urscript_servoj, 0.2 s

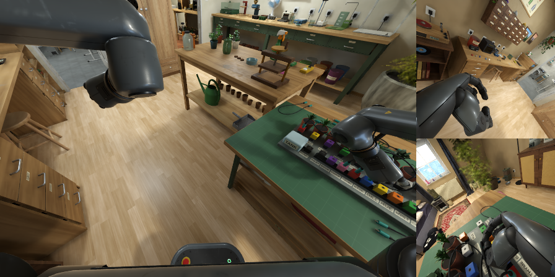R joints 79 104 -102 99 -113 106 38, 335 -615 112, 7 -84 -54, -97 6 -23, 0, tips 15 42 108, 24 50 109, 6 45 63, -14 43 56. L joints 138 75 -112 123 -107 104 21, 507 242 344, 90 19 -40, 31 -91 27, 5, tips 17 -31 108, 25 -61 109, 6 -44 75, -13 -40 66. Torso joints 513. Base. Head -1 47. Camera 130 -3 527, 68 -2 -74, -3 -100 0
servoj([1.3729, 1.8100, -1.7786, 1.7208, -1.9760, 1.8559, 0.6717]) # right
rq_move(255) # right
set_thumb([0.015, 0.042, 0.108]) # right
set_index([0.024, 0.050, 0.109]) # right
set_middle([0.006, 0.045, 0.063]) # right
set_ring([-0.014, 0.043, 0.056]) # right
servoj([2.4088, 1.3089, -1.9601, 2.1530, -1.8679, 1.8184, 0.3640]) # left
rq_move(242) # left
set_thumb([0.017, -0.031, 0.108]) # left
set_index([0.025, -0.061, 0.109]) # left
set_middle([0.006, -0.044, 0.075]) # left
set_ring([-0.013, -0.040, 0.066]) # left
set_torso([0.513])
set_base([0.000, 0.000, 0.0000])
set_head([-0.0259, 0.8275])

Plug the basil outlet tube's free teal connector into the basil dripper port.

servoj([1.3803, 1.8239, -1.7707, 1.7326, -1.9757, 1.8670, 0.6651]) # right
set_thumb([0.019, 0.049, 0.104]) # right
set_index([0.024, 0.044, 0.105]) # right
set_ring([-0.013, 0.042, 0.057]) # right
servoj([2.4092, 1.3122, -1.9608, 2.1555, -1.8689, 1.8181, 0.3640]) # left
rq_move(243) # left
set_thumb([0.017, -0.032, 0.107]) # left
set_index([0.026, -0.061, 0.109]) # left
set_base([0.000, 0.000, 0.0003])
